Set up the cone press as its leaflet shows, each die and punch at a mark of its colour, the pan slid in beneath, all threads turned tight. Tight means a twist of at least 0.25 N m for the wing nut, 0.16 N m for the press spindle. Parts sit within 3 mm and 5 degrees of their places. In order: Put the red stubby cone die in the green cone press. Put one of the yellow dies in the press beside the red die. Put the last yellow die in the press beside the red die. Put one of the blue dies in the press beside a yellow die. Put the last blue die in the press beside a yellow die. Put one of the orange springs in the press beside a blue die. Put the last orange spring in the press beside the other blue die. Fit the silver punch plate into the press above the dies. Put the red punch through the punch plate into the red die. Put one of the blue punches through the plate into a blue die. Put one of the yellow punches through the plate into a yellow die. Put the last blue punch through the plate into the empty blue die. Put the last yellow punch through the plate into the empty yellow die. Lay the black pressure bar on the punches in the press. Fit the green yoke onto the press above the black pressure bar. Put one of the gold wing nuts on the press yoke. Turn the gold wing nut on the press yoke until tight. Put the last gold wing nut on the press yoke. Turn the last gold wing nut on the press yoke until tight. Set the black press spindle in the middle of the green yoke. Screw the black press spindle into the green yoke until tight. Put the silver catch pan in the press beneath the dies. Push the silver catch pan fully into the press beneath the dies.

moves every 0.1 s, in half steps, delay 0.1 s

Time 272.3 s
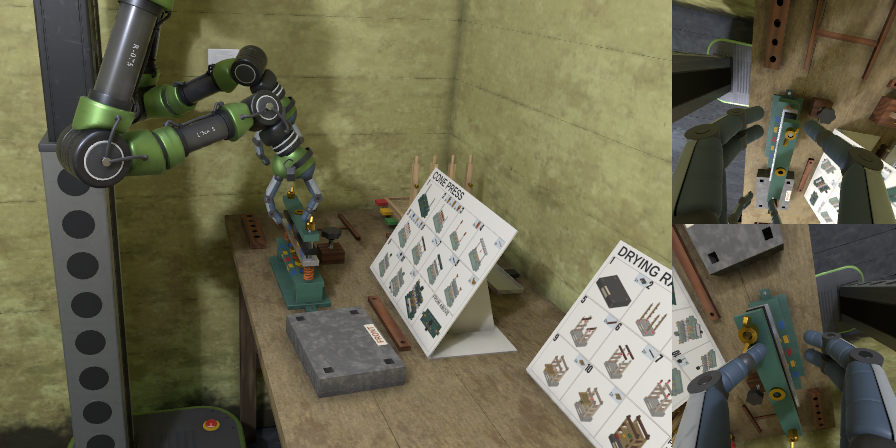C521 R484627583500600499400500492040t500473645i512530647m488530647e400582529 L471612646500600500594500533043t500531645i512470647m488470646e378586670

R537502455t500495501
R514502442
R488500442t500496501
R465500451
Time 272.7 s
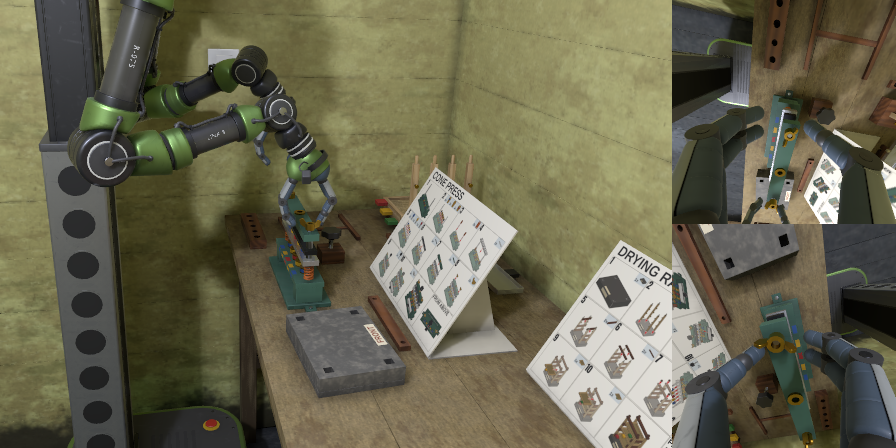C521 R491627579500600500400500491043t500469646i512530647m488530647e399583536 L471612647500600500594500533043t500531645i512470647m488470646e378586670

R449500472
R442500494
R446500520t500503499
R458500539t500504499
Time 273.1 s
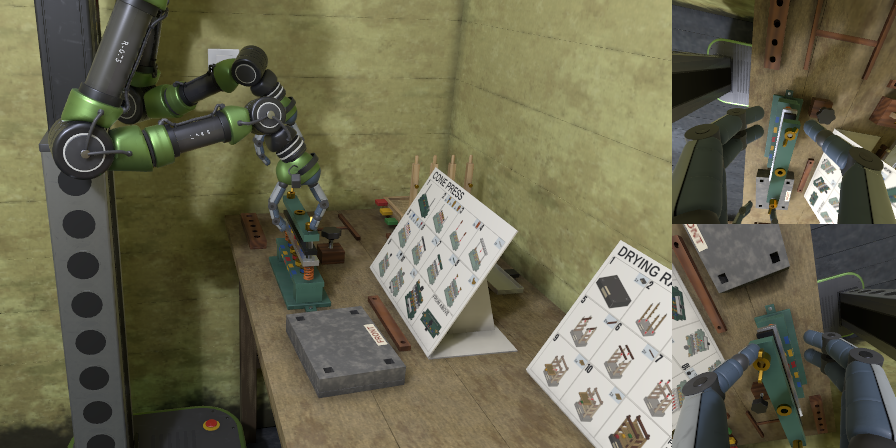C521 R485627573500600500400500492048t500464646i512530647m488530647e391579533 L471612647500600500594500533043t500531645i512470647m488470646e378586670

R480500554t500506499
R502500563t500505499
R528500556
R545500541
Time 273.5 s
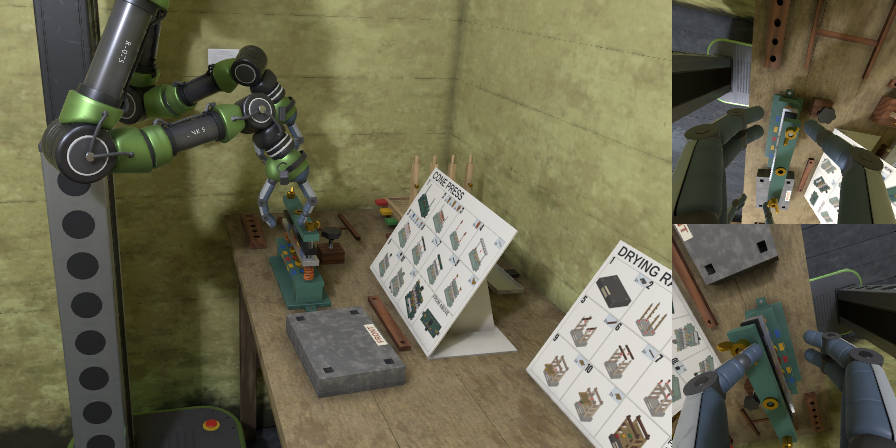C521 R481627579500600499400500492044t500469645i512530647m488530647e396579526 L471612646500600500594500533043t500531645i512470647m488470646e378586669

R557500515
R557500489t500497501
R546500466
R527500448t500496501
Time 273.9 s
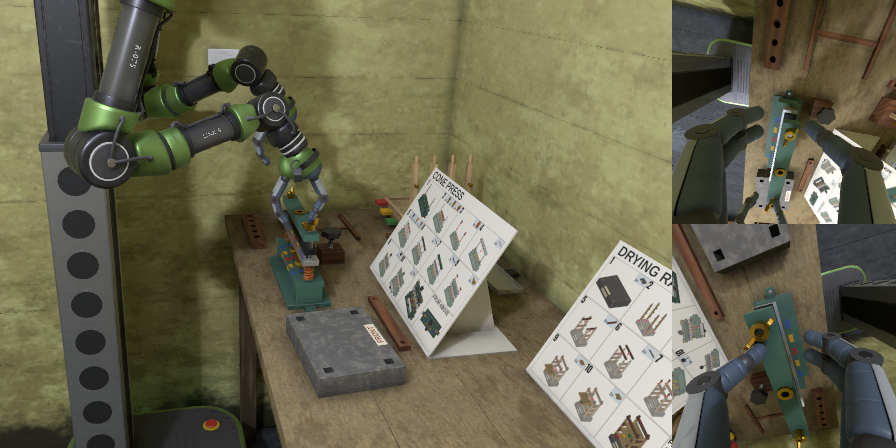C521 R488627584500600499400500492040t500472644i512530647m488530647e401583532 L471612647500600500594500533043t500531645i512470647m488470646e378586670

R502500442t500496501
R477500444t500496501
R457500460
R444500480
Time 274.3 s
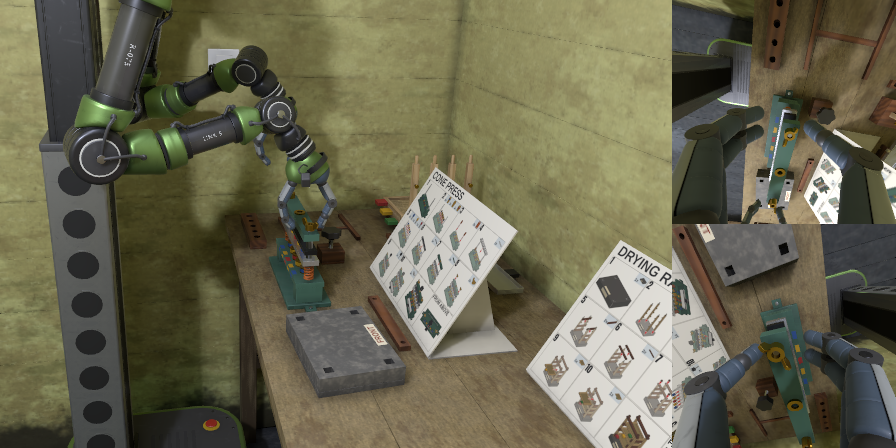C521 R490627576500600500400500491045t500467646i512530647m488530647e396582536 L471612647500600500594500533043t500531645i512470647m488470646e378586670

R441500507t500502500
R448500528
R467500548t500505499
R491500558t500506499
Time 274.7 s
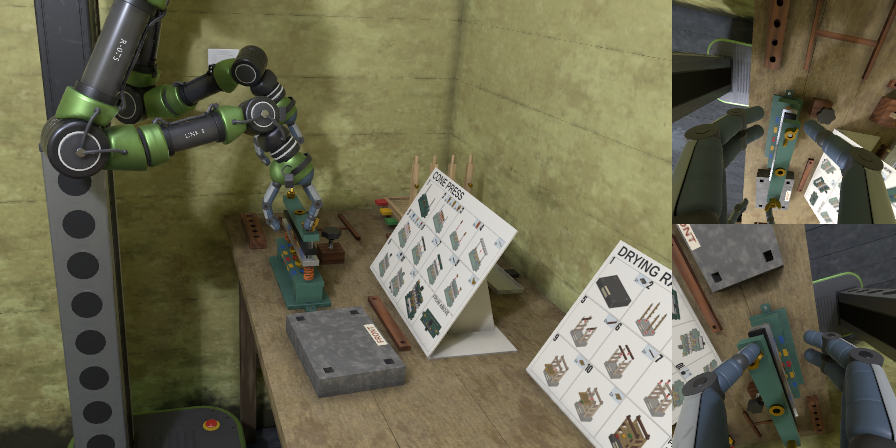C521 R481627575500600499400500492048t500464646i512530647m488530647e392578527 L471612646500600500594500533043t500531645i512470647m488470646e378586669

R516500560
R537500550
R553500529
R559500505
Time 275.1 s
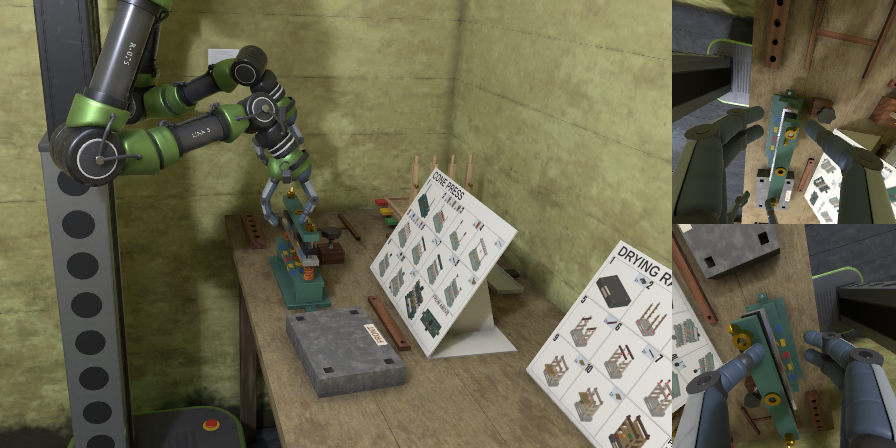C521 R482627582500600499400500492041t500472645i512530647m488530647e399581527 L471612646500600500594500533043t500531645i512470647m488470646e378586669

R553500477t500497500
R540500457t500496500
R514500445t500495501
R492500442t500495501
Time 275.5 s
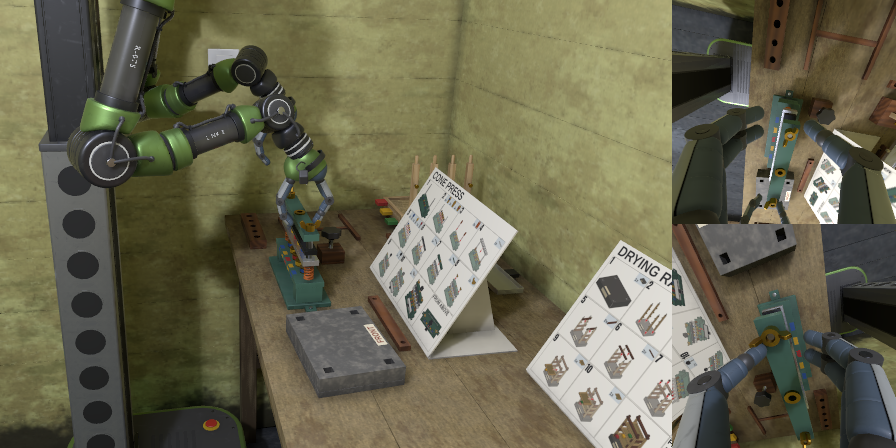C521 R490628581500600500400500491041t500472645i512530647m488530647e401584535 L471612647500600500594500533043t500531645i512470647m488470646e378586670

R467500452
R450500467
R442500494
R444500516t500503500
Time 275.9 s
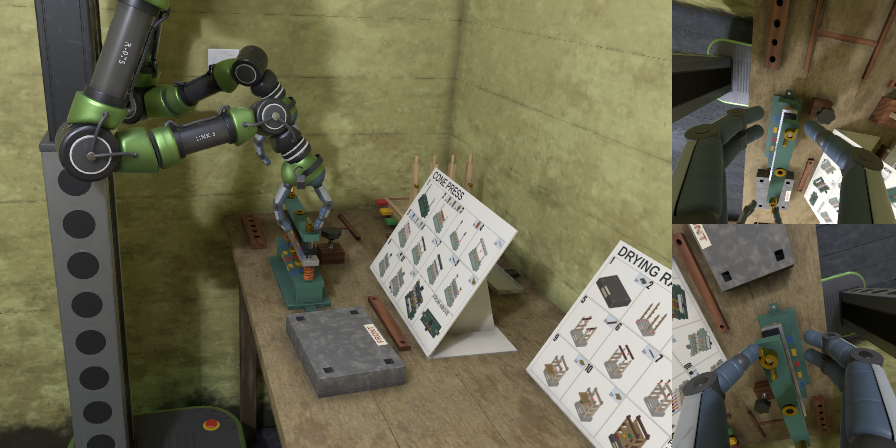C521 R488628574500600500400500491047t500465646i512530647m488530647e393581535 L471612647500600500594500533043t500531645i512470647m488470646e378586670

R456502538t500504499
R475502553t500506499
R501500560t500506499
R525500557
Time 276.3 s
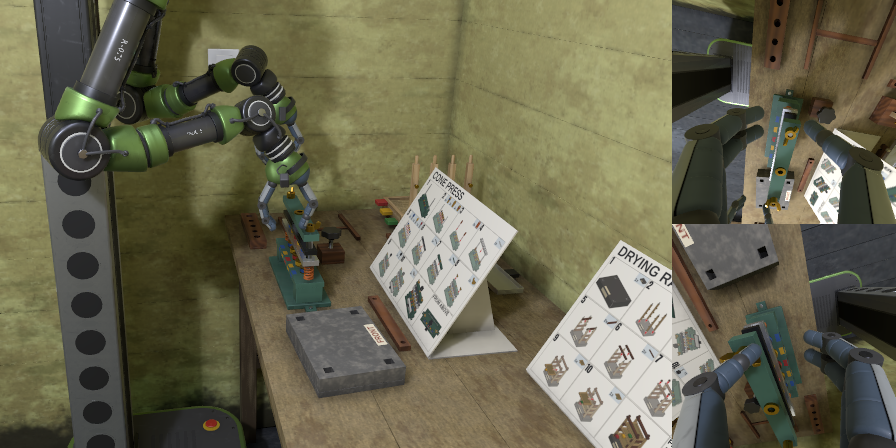C521 R480628577500600499400500492045t500467646i512530647m488530647e393578526 L471612646500600500594500533043t500531645i512470647m488470646e378586669

R545500541
R556500520
R555500493t500497501
R545500467t500496501
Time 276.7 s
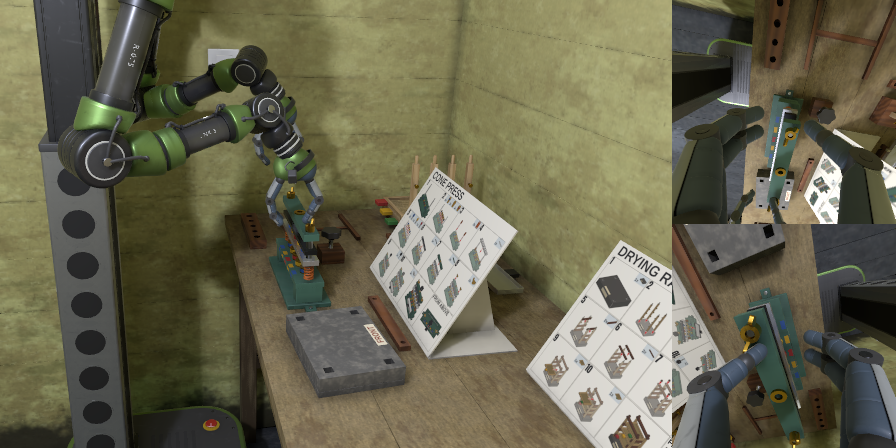C521 R485628584500600499400500492039t500473645i512530647m488530647e401582530 L471612647500600500594500533043t500531645i512470647m488470646e378586670

R523500453t500495501
R503500447t500495501
R493500460
Rt500498500
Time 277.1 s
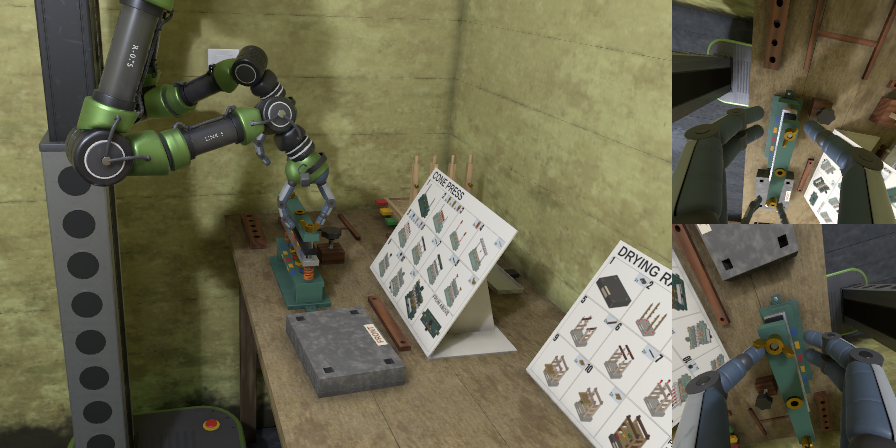C521 R490628579500600500400500491044t500469646i512530647m488530647e398583535 L471612647500600500594500533043t500531645i512470647m488470646e378586670

hold
hold
Rt500502500
Rt500503500
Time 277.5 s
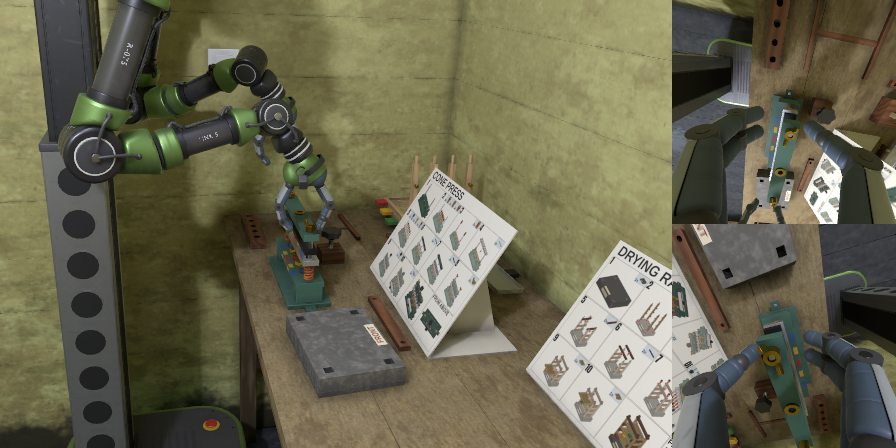C521 R490628576500600500400500491047t500466646i512530647m488530647e396582536 L471612647500600500594500533043t500531645i512470647m488470646e378586670

hold
R496498495t500504499
R491498492
R488500490t500504499
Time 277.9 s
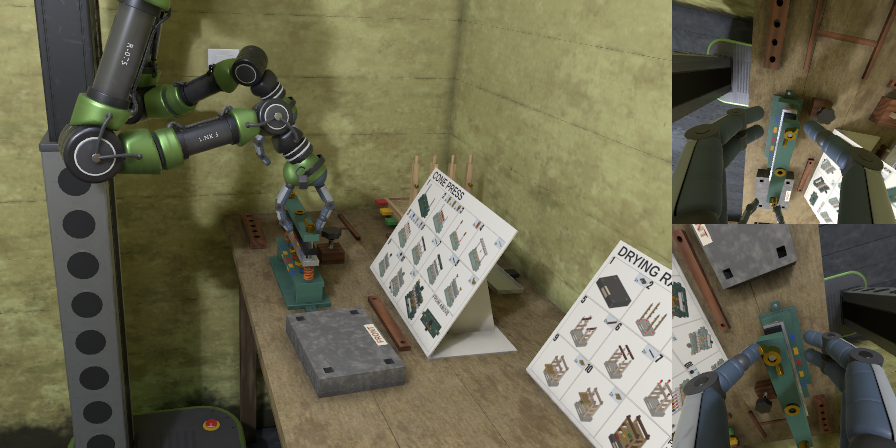C521 R490628575500600500400500491046t500467646i512530647m488530647e396582536 L471612647500600500594500533043t500531645i512470647m488470646e378586669

R487500491t500504499
R487500491
R485498493
R484498495
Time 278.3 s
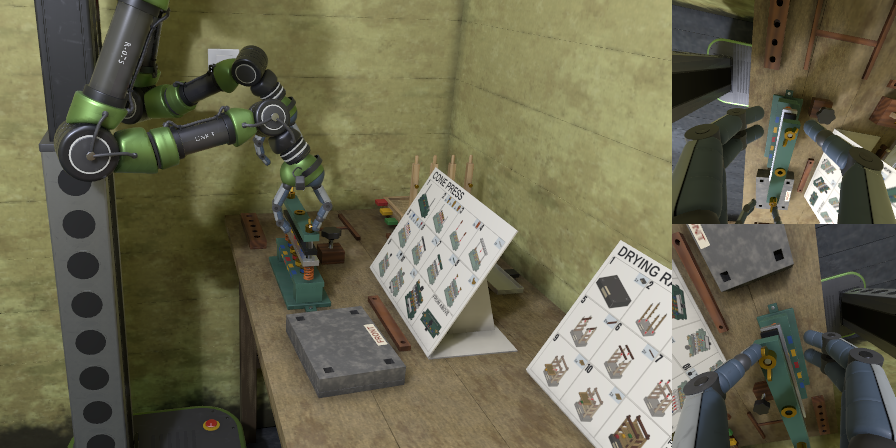C521 R488628574500600500400500491044t500468645i512530647m488530647e394581535 L471612647500600500594500533043t500531645i512470647m488470646e378586669

R483498496
R482500498t500504500
R481500500
R482500502
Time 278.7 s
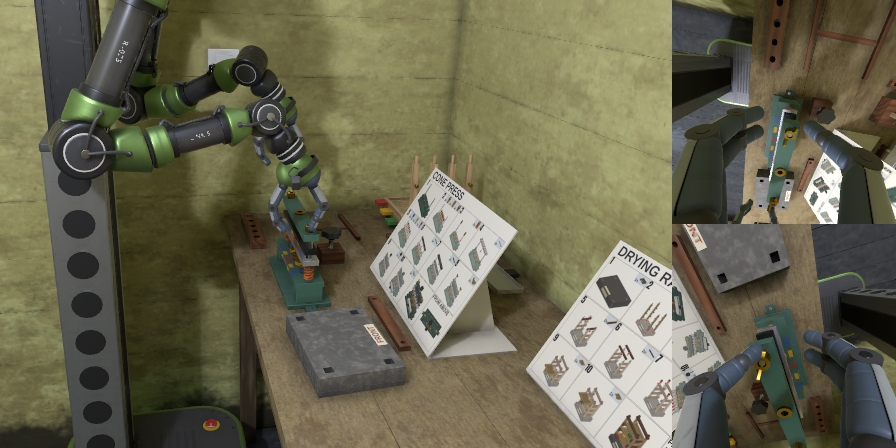C521 R486628573500600500400500492045t500468645i512530647m488530647e391579533 L471612647500600500594500533043t500531645i512470647m488470646e378586669

R482500505
R481500507
R480500509t500506499
R482500510t500507499
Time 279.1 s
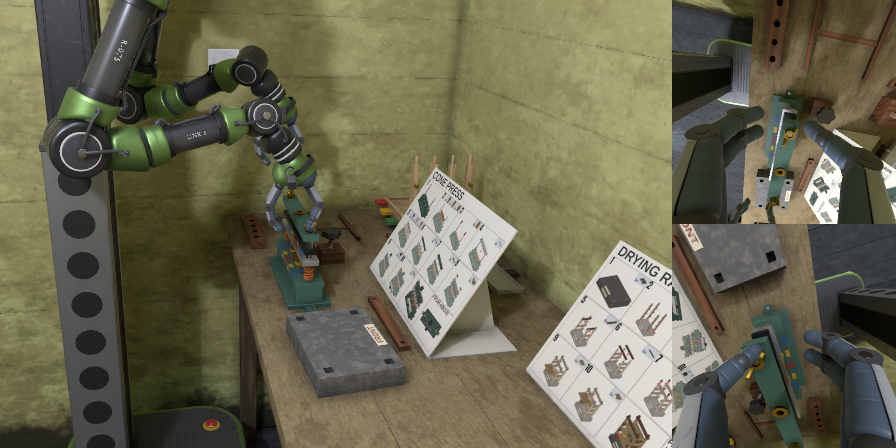C521 R484628574500600499400500492046t500466646i512530647m488530647e391579531 L471612646500600500594500533043t500531645i512470647m488470646e378586669

R482500512t500509499
R483500515t500510498
R484500518t500512498
R483500522502498501500t500513498
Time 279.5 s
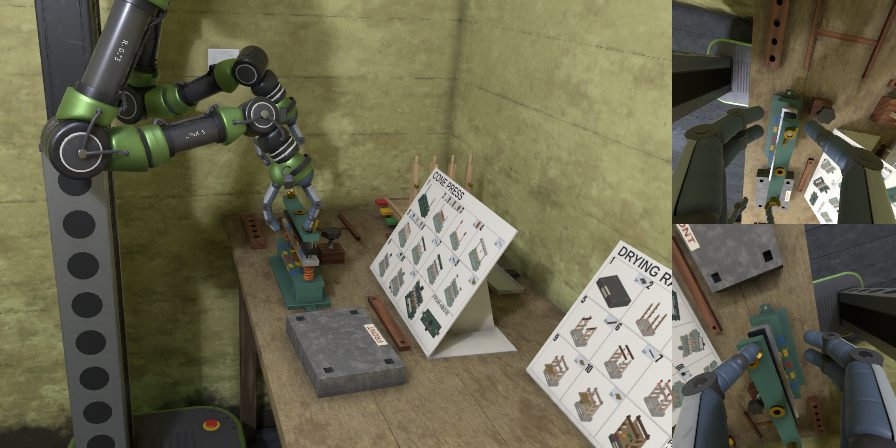C521 R483628574501600499400501492049t500464646i512530647m488530647e391578529 L471612646500600500594500533043t500531645i512470647m488470646e378586669

R496498502500500500500t500514498
Rt500516497
Rt500516497
Rt500515497
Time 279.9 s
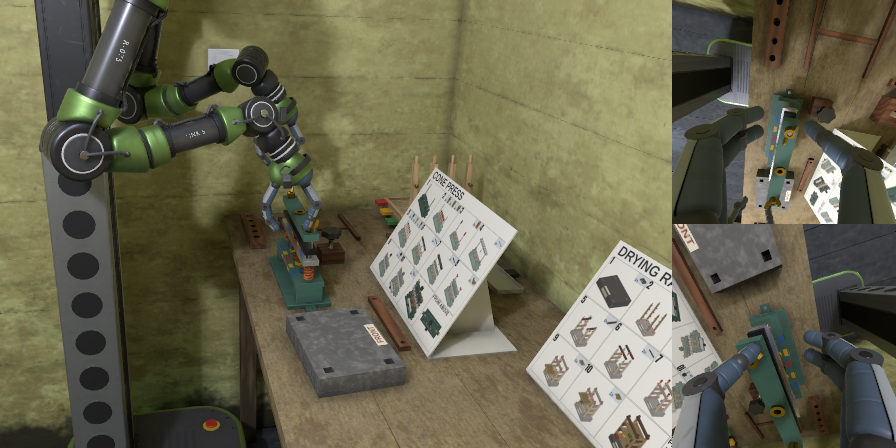C521 R483628574501600499400501494047t500466646i512530647m488530647e392579529 L471612646500600500594500533043t500531645i512470647m488470646e378586669

Rt500515497
R493498503
Rt500515496
hold
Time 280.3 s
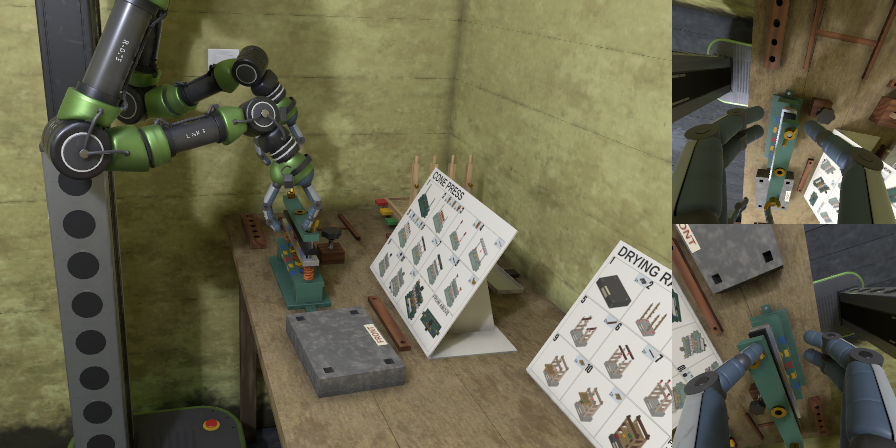C521 R483628574501600499400501493045t500468646i512530647m488530647e392579529 L471612646500600500594500533043t500531645i512470647m488470646e378586670

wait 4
Rt500512497
hold
hold
R496476502t500509498i500503500m500503500 L495498530500490486500
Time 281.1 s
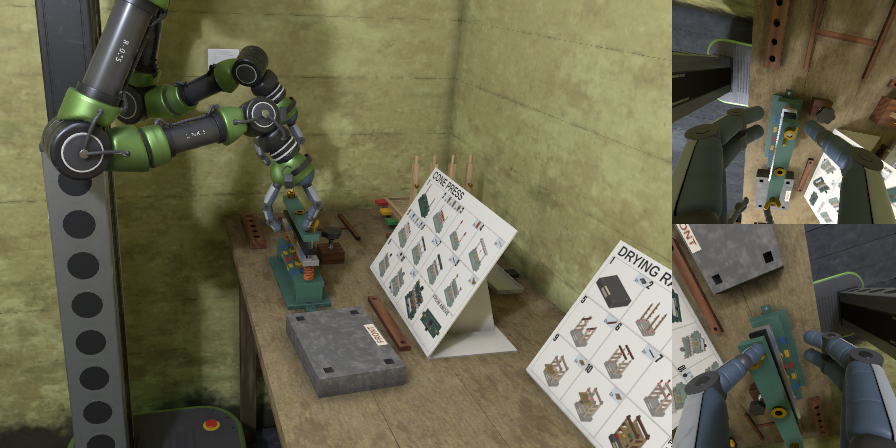C521 R483628574501600499400501493043t500470645i512530647m488530647e392579529 L471612646500600500594500533043t500531645i512470647m488470646e378586670

R500454504t500508498 L494500561500476471500
R508434524 L492500597498460451500
R516428553500496500500t500503499 L490500618499452440500
R532446594500496500500t500493501 L493500614500454441500
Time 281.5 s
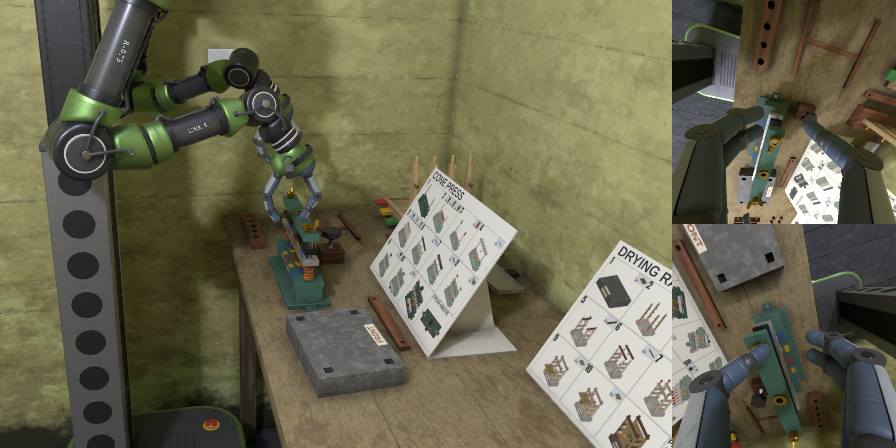C521 R484621576501600499400501493038t500477643i512532647m488532647e393579530 L471612656516599500588486545043t500531645i512470647m488470646e369583671

R545468629500494500500t500490502 L494498594500462448500
R556488653500494500500 L499500561501476465500
R558496664500494500500t500495501
R558498668500494500500
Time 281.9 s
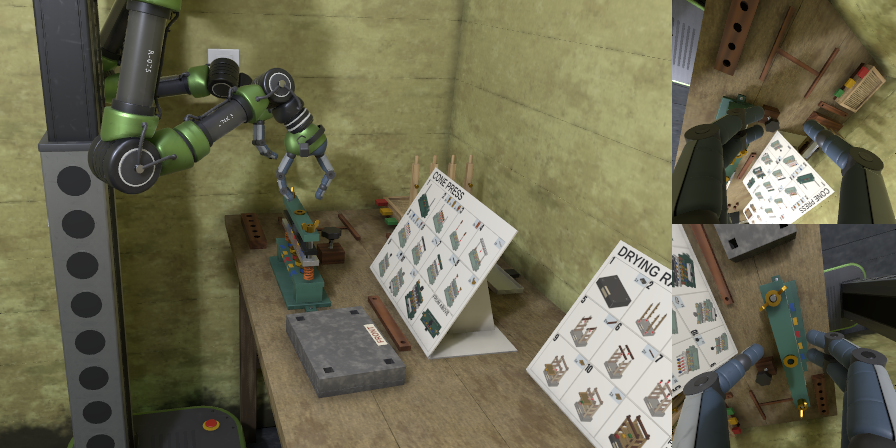C521 R491616595501600499401501490047t500468645i512532647m488532647e411587535 L471612670540592505571465561043t500531645i512470647m488470646e352575667

R555498672502494501500
R554500671502494501500
R551508667502492501500
R545540651500488500500
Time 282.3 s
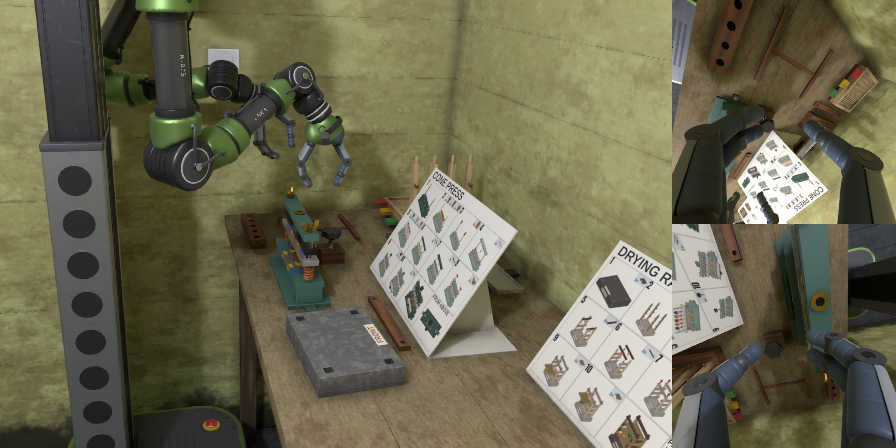C521 R500617621500600498401500487049t500467645i512532647m488532647e430590553 L471612671542591506570464562043t500531645i512470647m488470646e350574666

R536578628501484498500
R523618589503484499500
R512642551503486499500
R503638521 L498498496
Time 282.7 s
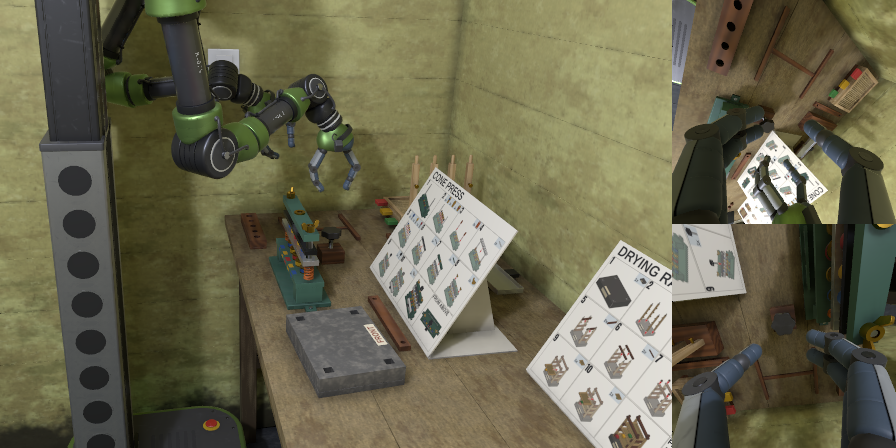C521 R506629641500600498402500479049t500467645i512532647m488532647e440588568 L471612671542591506570464562043t500531645i512470647m488470646e350574666

R498616503
R498576496
R496542495
R498518496
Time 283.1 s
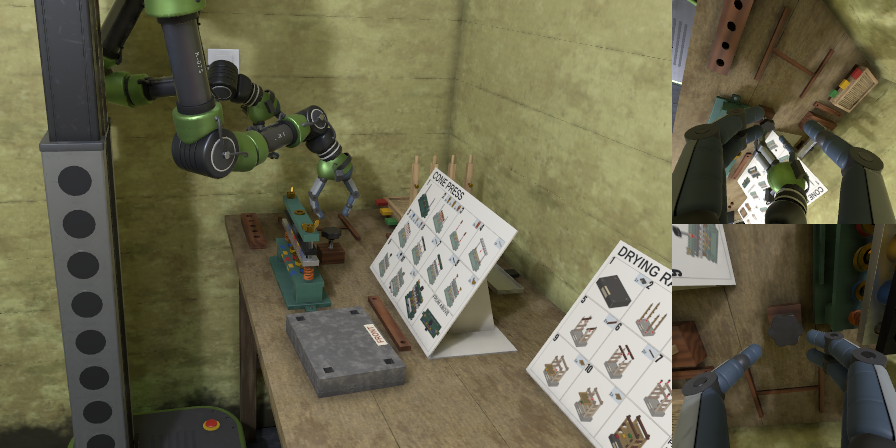C521 R506646643500600498403500477049t500467645i512532647m488532647e440588568 L471612671542591506570464562043t500531645i512470647m488470646e350573666

hold
hold
hold
hold
hold
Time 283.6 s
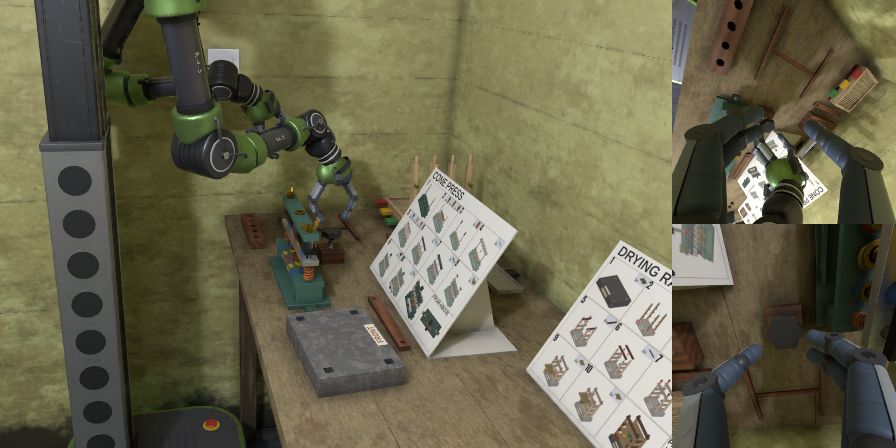C521 R506647642501600499403500477049t500467645i512532647m488532647e440589568 L471612671542591506570464562043t500531645i512470647m488470646e350573666

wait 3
R499498497
L499498497
hold
hold
L499500497
hold
hold
R499504497500514500500t500496500i500504500m500504500
R498510496500532500500t500493500i500507500m500507500
R499516494502554501500
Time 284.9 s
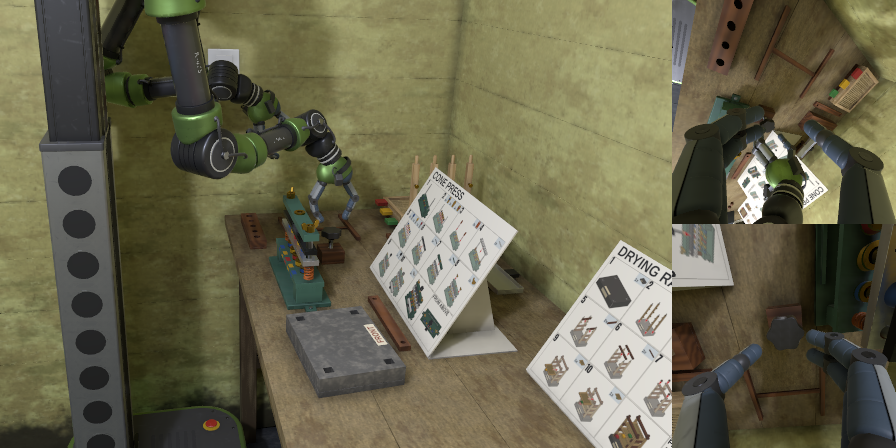C521 R506647642501600499403500478050t500466645i512533647m488533647e440589568 L471612671542591506570464562043t500531645i512470647m488470646e350574667

R499520494503568499500
R500526496503568499500
R499530497501558498500
R498538496500540500500
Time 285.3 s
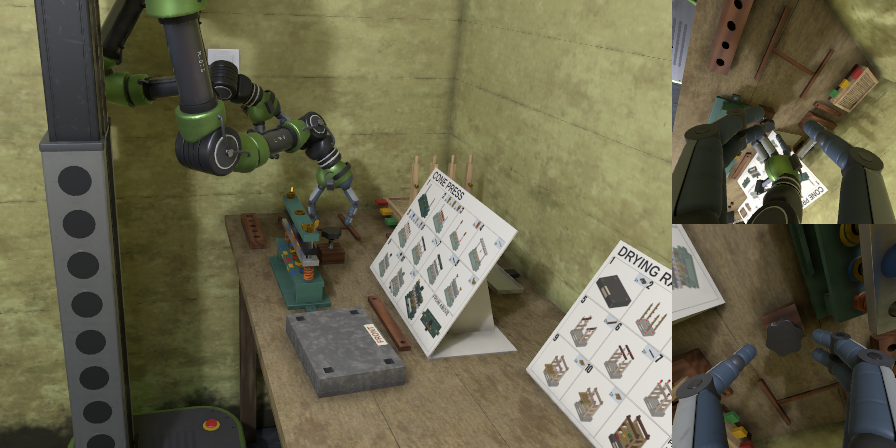C521 R506650642500600500400500509062t500460645i512539647m488539647e442588571 L471612671542591506570464562043t500531645i512470647m488470646e350574667

R499540497
R498532496
hold
hold
